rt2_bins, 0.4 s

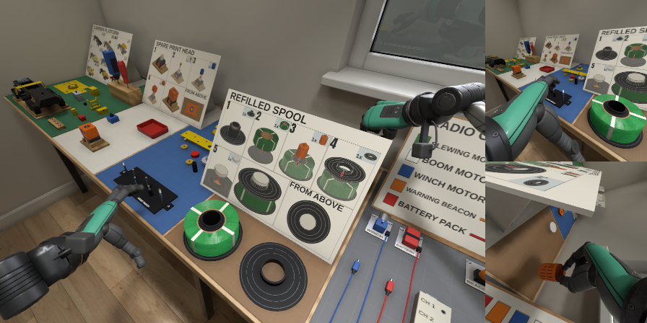R 644 -391 180, 41 -36 -84, 64 76 -1, 2, tips 15 35 124, 16 59 126, 7 44 67, -10 42 59, -22 41 53. L 479 179 91, 35 -56 -75, -94 -20 -29, 96, tips 15 37 106, 21 -130 107, 4 -131 108, -12 -131 104, -30 -124 85. Base. Camera 156 -7 520, 77 -6 -63, -7 -100 1

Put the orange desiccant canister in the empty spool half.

0 112 153 199 126 128 137 255 128 132 126 129 125 127 128 128 125 127 129 126 128 128 127 128 128 128 128 128 128 0 128 128 128 128 128 128 128 128 128 128 128 128 128 128 128 128 128 128
